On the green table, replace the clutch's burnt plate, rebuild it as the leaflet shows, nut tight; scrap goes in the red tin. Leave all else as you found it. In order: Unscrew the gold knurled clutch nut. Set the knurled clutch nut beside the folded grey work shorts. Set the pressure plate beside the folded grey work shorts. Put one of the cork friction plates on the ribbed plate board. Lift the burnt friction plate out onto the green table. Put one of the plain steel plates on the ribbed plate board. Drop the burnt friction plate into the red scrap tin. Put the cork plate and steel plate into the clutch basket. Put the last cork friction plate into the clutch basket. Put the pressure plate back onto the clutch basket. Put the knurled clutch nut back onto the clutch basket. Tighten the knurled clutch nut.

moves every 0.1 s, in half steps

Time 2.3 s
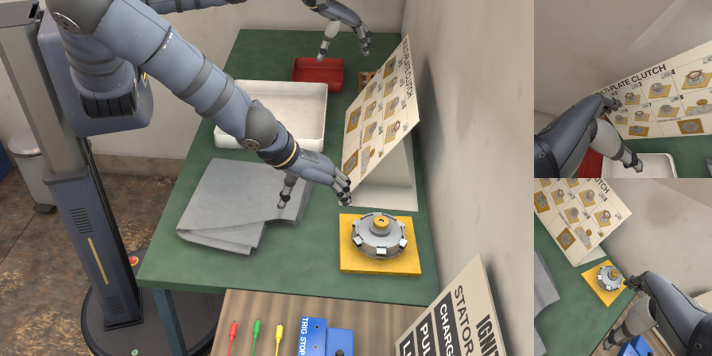C541 R513663423500600500597500524096t515488623i521606624m504606625r487607622l472604602e436557407 L537639525500600500403500476096t515512623i521394624m504394625r487393622l472396602e470617583

hold
B500500497
B500500488
B500500475
R498500496 B500500463
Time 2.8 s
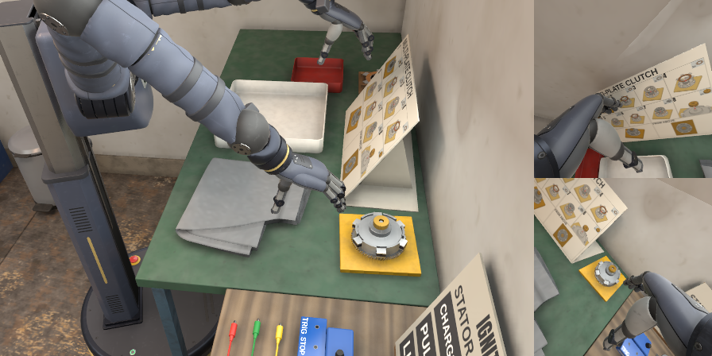C541 R509663417500600500598500519096t515488623i521606624m504606625r487607622l472604602e433557405 L538639518500600500402500481096t515512623i521394624m504394625r487393622l472396602e473617580

L499500494 B500500452
B500500443
R498500499 L498498496 B500500435
B500500428
R497500500 B500500424
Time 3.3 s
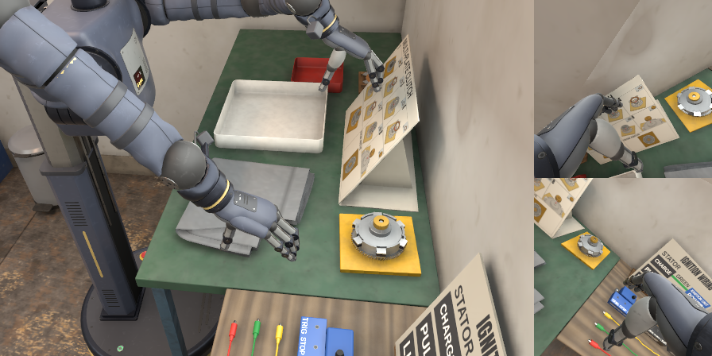C541 R485663391500600500600500496096t515488623i521606624m504606625r487607622l472604602e409557397 L536639482500600500400500504096t515512623i521394624m504394625r487393622l472396602e486617559

B500500422
B500500421
B500500422
B500500426
B500500431
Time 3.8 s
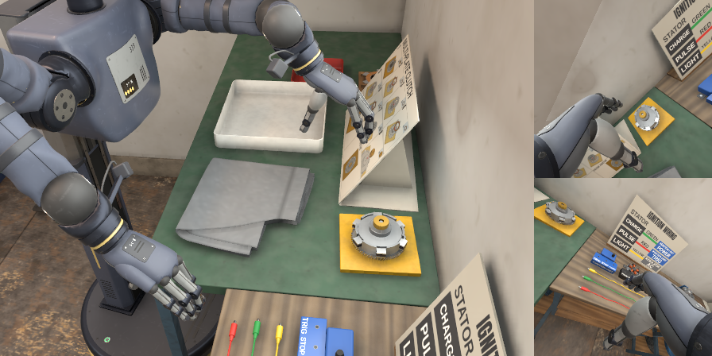C541 R448663368500600500595500468096t515488623i521606624m504606625r487607622l472604602e377557395 L523639440500600500405500532096t515512623i521394624m504394625r487393622l472396602e497617528

B500500438
B500500447
R502498501 B500500458
L502500504 B500500469
B500500481
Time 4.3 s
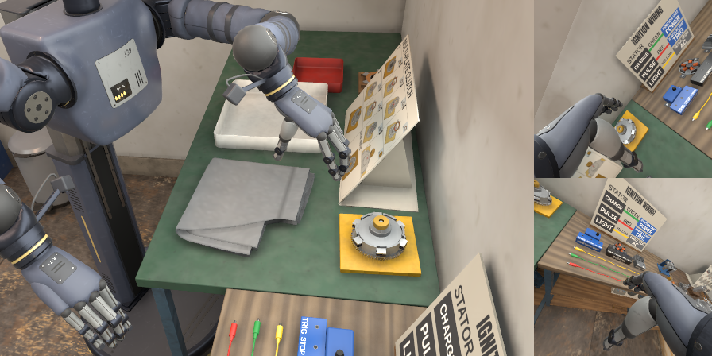C541 R424663359500600500588500453096t515488623i521606624m504606625r487607622l472604602e357557399 L510639419500600500412500547096t515512623i521394624m504394625r487393622l472396602e499617508

R503500502
L503500502
R503500502
hold
hold
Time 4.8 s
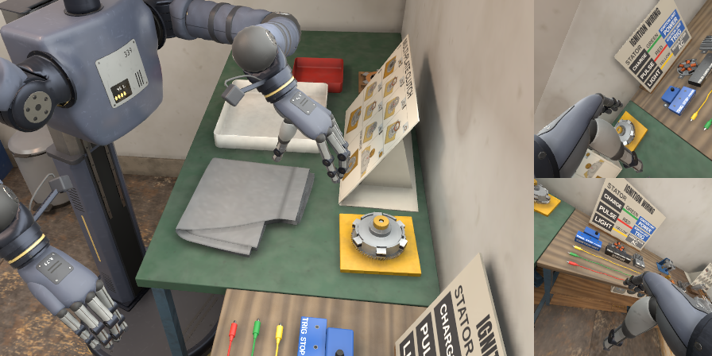C541 R424663359500600500588500452096t515488623i521606624m504606625r487607622l472604602e356557399 L510639419500600500412500548096t515512623i521394624m504394625r487393622l472396602e499617506

hold
hold
Lr500502501
Li501500500m501500500r500525500l501510505
Li502500500m502500500r501555484l504540505
Li502500500r502558458l507562483
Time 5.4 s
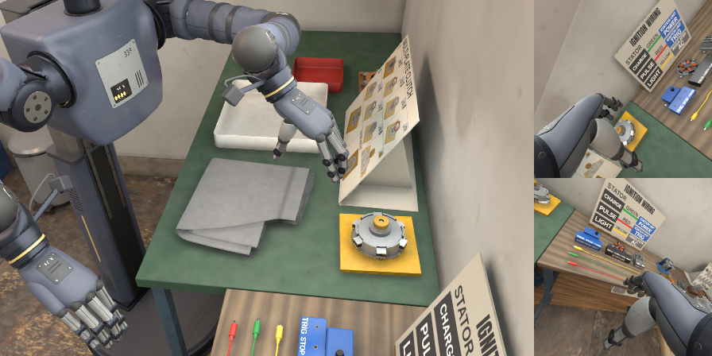C541 R424663359500600500588500452096t515488623i521606624m504606625r487607622l472604602e356557399 L510639419500600500412500548096t515512623i522395624m505394625r488425620l473412609e499617507

Lr502535447l506550456
Lr501511464l503522457
Lr501501486l500501478
Lr500500496l500499494
L502502501t500495501i500508501m500505500l500499496
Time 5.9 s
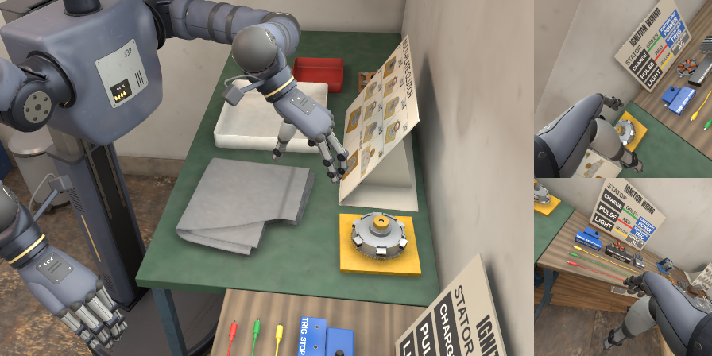C541 R424663359500600500588500452096t515488623i521606624m504606625r487607622l472604602e356557399 L510639419500600500412500548096t515512623i523394624m506394625r490460567l478461563e499617507

L509508505500504500500t500488501i500515501m500512500r500500499
L518518509500508500500t500487501i501514500m500512500
L530530514500512500500t500487500i501511500m500512500
L542540518500516500500t500488500i500511500m500512500
L555552523500520500500t500489500i500506500m500512500
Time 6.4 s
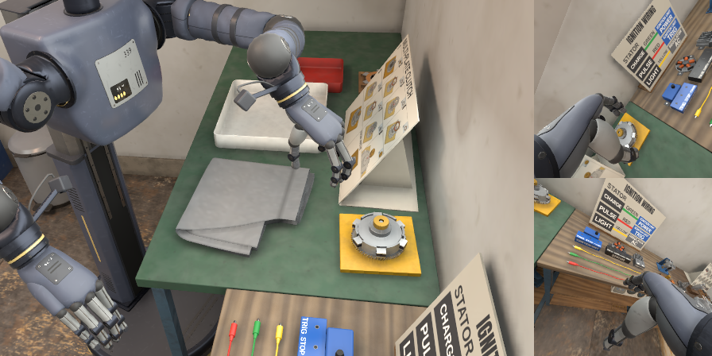C541 R424663359500600500588500452096t515488623i521606624m504606625r487607622l472604602e356557399 L516645421500600500416500555065t515494624i524415625m506412625r490460566l478461560e502621512

L564562528500524500500t500495500i500505500m500505500
L570568530500526500500t499500500i500501500
L570568530499526502500t500490499i499506499m500504499r500500499l501500499
L570568530497526500500t500498500i500501500m500502500r500500501l501500500
L570566530498526499500t501490499i500505500m500506499r500500499l500500499
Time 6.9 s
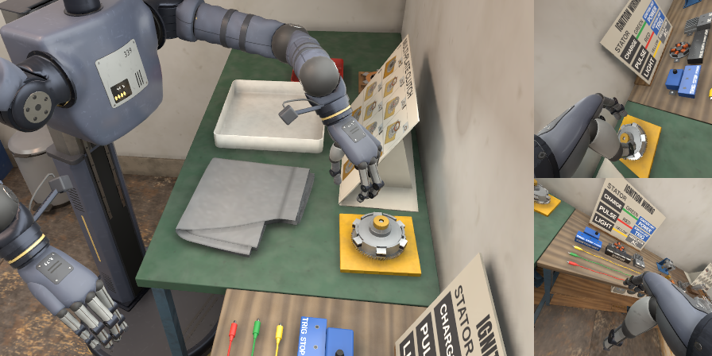C541 R424663359500600500588500452096t515488623i521606624m504606625r487607622l472604602e356557399 L534662429500600500432500573047t515484624i523422625m506420625r490460566l479461559e506632525

L569566529500526500500t500503500i500498500m501500500r500500501l500500501e504526531
L566564527500526500500i500498500l500500501e501520521
L555556523498522499500m500498501l501500500
L545544520498516499500
L532532515500512500500
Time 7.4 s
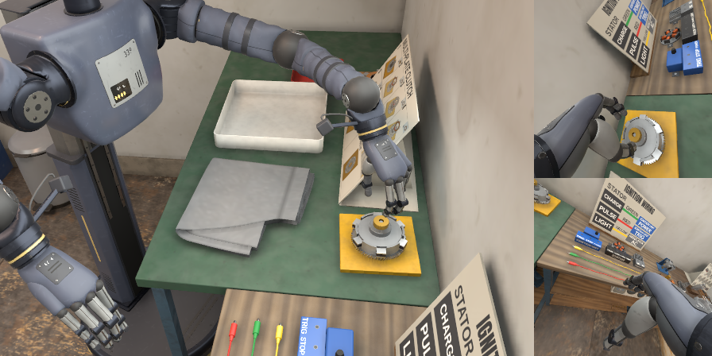C541 R424663359500600500588500452096t515488623i521606624m504606625r487607622l472604602e356557399 L550678436500600500448500586051t515486624i524420625m506420625r490460566l479461560e506638529

L521520509500508500500
L510508503
hold
hold
L499502502t500498500i500501500m500501500
L498510499t500496500m500502499r500500499
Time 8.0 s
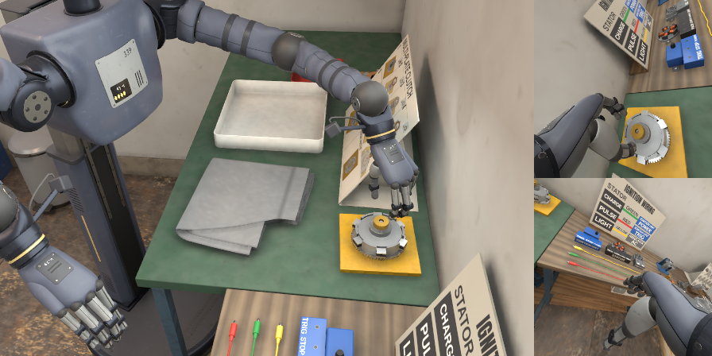C541 R424663359500600500588500452096t515488623i521606624m504606625r487607622l472604602e356557399 L553681437500600500452500587051t515486624i524420625m506420626r490460566l479461560e506639529

L497520498t501489499i500505500m500505499r500500498l500500498
L497534498t500497500i500502500m500502500r500500499l499500500
L497542498t500503500r500500501l500500501
L498538499i500499500r500500501l500500501
L498530499m500499500
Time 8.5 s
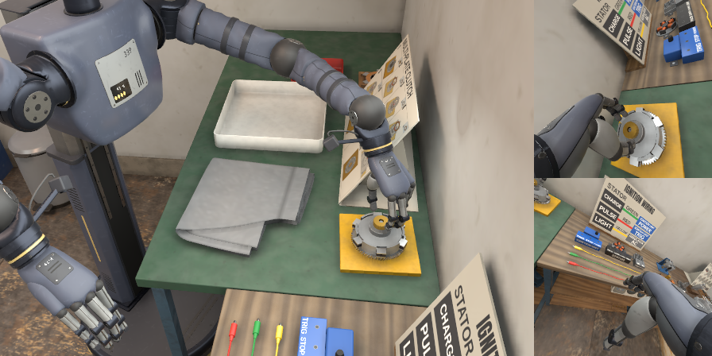C541 R424663359500600500588500452096t515488623i521606624m504606625r487607622l472604602e356557399 L552689436500600500451500587045t515483624i524423625m506423625r490460566l479461560e504643528

L500522500
L500518500
L500510500
hold
hold
Lt500495500i500505500m500505500
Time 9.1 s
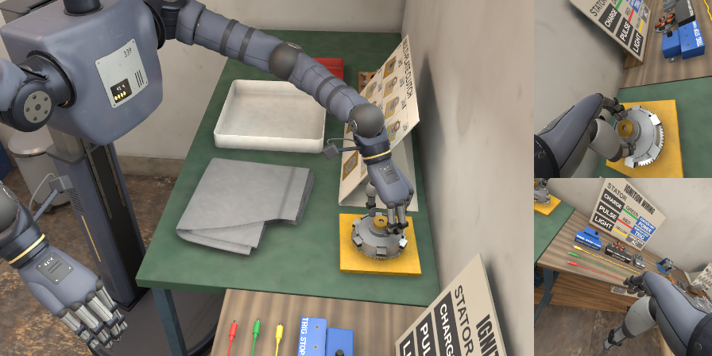C541 R424663359500600500588500452096t515488623i521606624m504606625r487607622l472604602e356557399 L552693436500600500451500587047t515484624i524423625m506422625r490460566l479461560e504645528

hold
Li500505500m500505500
Lt500497500i500504500m500505500
Lt500497500i500504500m500505500
Lt500497500i500504500m500505500
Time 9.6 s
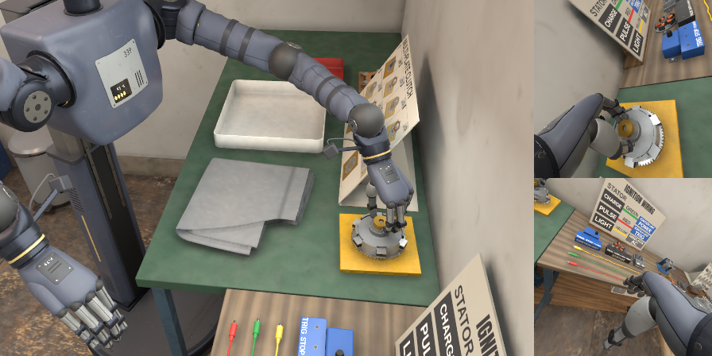C541 R424663359500600500588500452096t515488623i521606624m504606625r487607622l472604602e356557399 L552693436500600500451500587033t515478624i524430625m506431625r490460566l479461560e504645528

Lt500497500i500504500m500505500
Lt500497500i500505500m501500500
Lt499500500i500501500m500501500
Lt501488497i499505498m500507497r500500499l500500499
Lt502476493i498511496m499513495r500500497l501500497
hold
L499500502500482500500i499511497r500500497l501499497
L499500502500446500500r500500497e494516498
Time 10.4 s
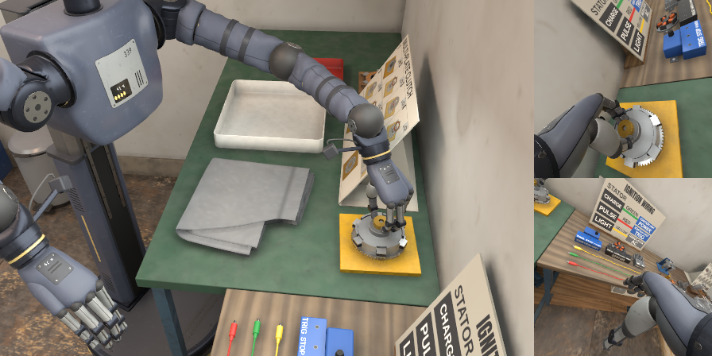C541 R424663359500600500588500452096t515488623i521606624m504606625r487607622l472604602e356557399 L552693436500600500447500585026t515475624i523434625m506433625r490460563l479461556e504645528

L500500500500418500500i499511497m500512496r500500497l500500498
L500500500500408500500t503475492i498513496m500514495r500500497l500500498e489502466
L500500500501406498500t504472491i497514496m500515494r500500497l500500498
L500500500501404498500t505469489i497516495m499517493l500499498e478486431
L500500500500404500500r500499498l500499498
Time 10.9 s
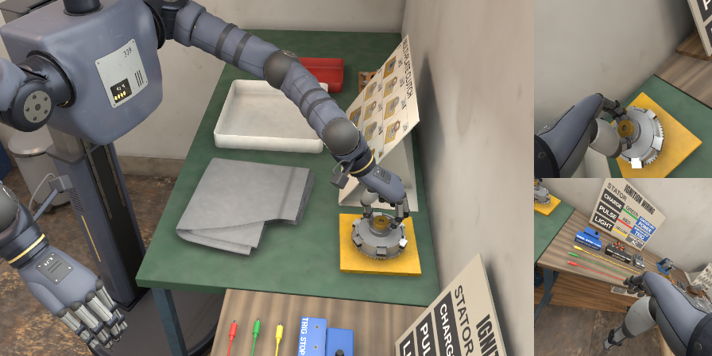C541 R424663359500600500588500452096t515488623i521606624m504606625r487607622l472604602e356557399 L552693436500600500402500520025t514474624i524434625m506434625r490460558l479460553e500646518

L500502500502408501500
L499502502503422500500i498515495l500499499e456462407
L499500502501456498500t505468488r499499499l500499499
hold
hold
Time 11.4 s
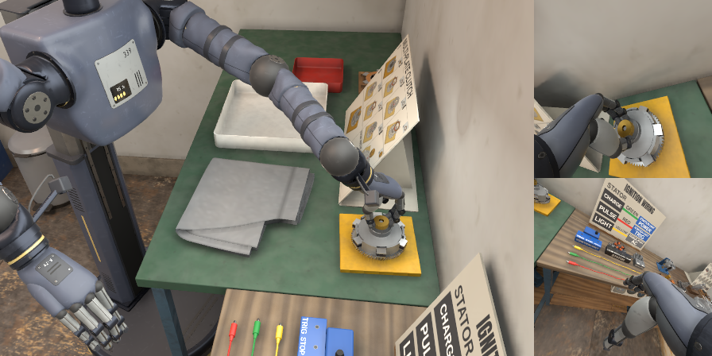C541 R424663359500600500588500452096t515488623i521606624m504606625r487607622l472604602e356557399 L552693436500600500405500468025t514474624i524435625m505434625r490459557l478458551e493640502

Lt504473491i498513496m500513495r500499499
Lt502488497i499506498m500506498r500499500
Lt500501500i500499500m500499500r500501500
Lt500502500i500498500m500498500r500501500
Lt500503500i500497500m500497500
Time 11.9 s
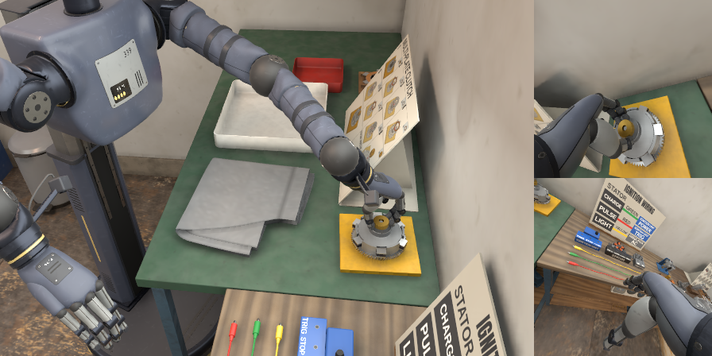C541 R424663359500600500588500452096t515488623i521606624m504606625r487607622l472604602e356557399 L552693436500600500405500468029t514477624i525433625m505432625r490459556l478458551e493640502

Lt500503500i500497500m500497500
Lt500509500i499490500m500490500r500500502l500501503
Lt500512500i499487500m501485500r500501506
Lm501487500r500501505l501502506
Lm501494500l500501503
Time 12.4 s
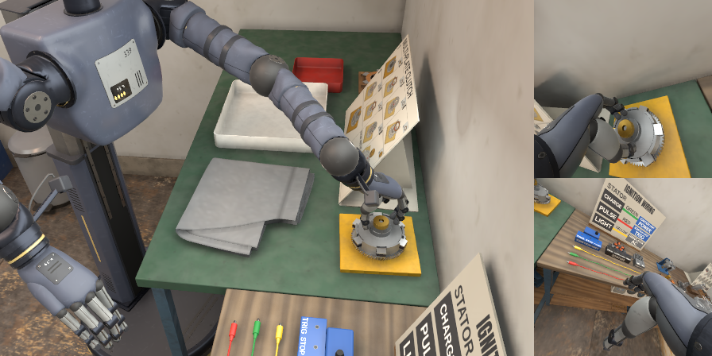C541 R424663359500600500588500452096t515488623i521606624m504606625r487607622l472604602e356557399 L552693436500600500405500468055t514488624i524419625m506417625r490460561l478460555e493640502

Lt501501500i500498500m500499500r500500502l500500503
Lm500501500r500500502l500500502
Lr500500502
Lr500500502
Lr500500502l501500501
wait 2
L518500496502502501500l500501501
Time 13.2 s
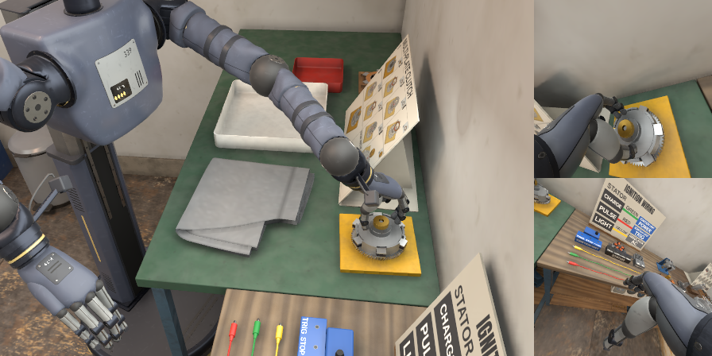C541 R424663359500600500588500452096t515488623i521606624m504606625r487607622l472604602e356557399 L552693436500600500405500468057t515489624i524417625m506417625r490460566l479460559e493640502

L539500493
L545498492500504500500
L529500495e448464436
L516498502e450470450
L509498505500500497500t499494500e470486474
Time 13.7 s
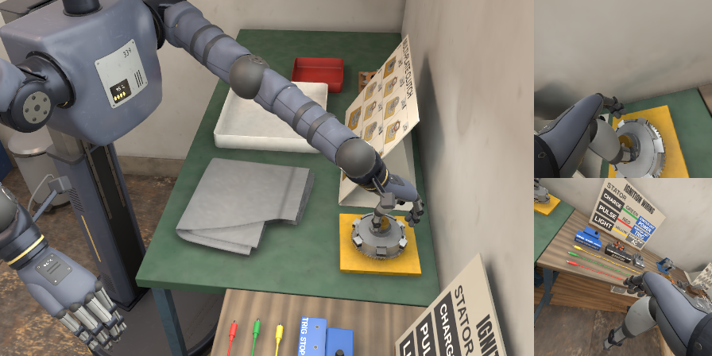C541 R423663359500600500588500452096t515488623i521606624m504606625r487607622l472604602e356557399 L560693435499600500404499470063t516495624i524417625m506417625r490460566l479461560e482632487

Lt499492501
L505500504t498491501
Lt498490500
Lt497489500
Lt497488500
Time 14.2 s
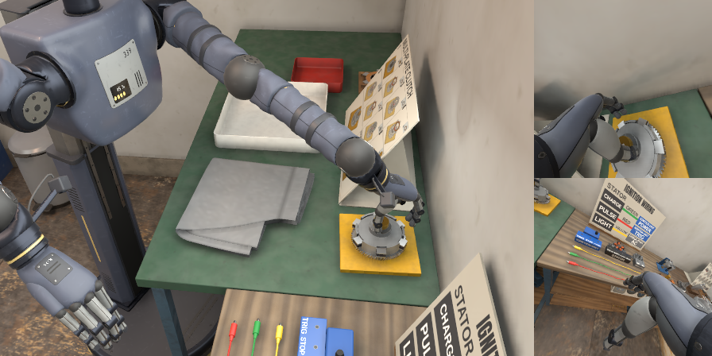C541 R423663359500600500588500452096t515488623i521606624m504606625r487607622l472604602e356557399 L560693434500600500404500470061t517493625i524417625m506417625r490460566l479461560e480632486

hold
Lt496489499
Lt496489499
Lt495489499
hold
